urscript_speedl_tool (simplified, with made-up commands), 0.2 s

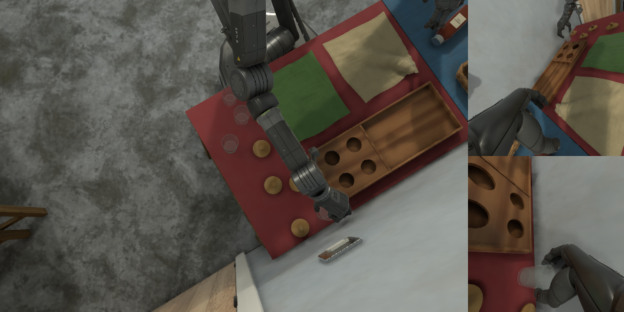R 285 1206 29, -6 91 -40, 99 0 -16, 46, tips 15 16 124, 24 76 125, 6 77 125, -10 40 66, -21 39 60. L 573 1080 606, 0 100 0, -6 0 100, 68, tips 15 -6 124, 24 -88 125, 6 -88 125, -10 -40 67, -21 -39 60. Base. Camera 2057, 0 99 16, 100 0 0

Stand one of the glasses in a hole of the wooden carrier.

right: speedl(in_tool([0.000, 0.000, 0.000, 0.00, 0.00, 0.00]), a=5)
right: rq_move(179)
right: set_thumb([0.009, 0.074, -0.016])
right: set_index([-0.005, -0.036, -0.006])
right: set_middle([0.000, -0.035, -0.011])
right: set_ring([0.000, 0.000, -0.010])
right: set_little([0.005, 0.000, -0.011])
left: speedl(in_tool([0.000, 0.000, 0.000, 0.00, 0.00, 0.00]), a=5)
left: rq_move(74)
left: set_thumb([0.000, 0.000, 0.000])
left: set_index([0.000, 0.000, 0.000])
left: set_middle([0.000, 0.000, 0.000])
left: set_ring([0.000, 0.000, 0.000])
left: set_little([0.000, 0.000, 0.000])
set_base([0.000, 0.000, 0.00])
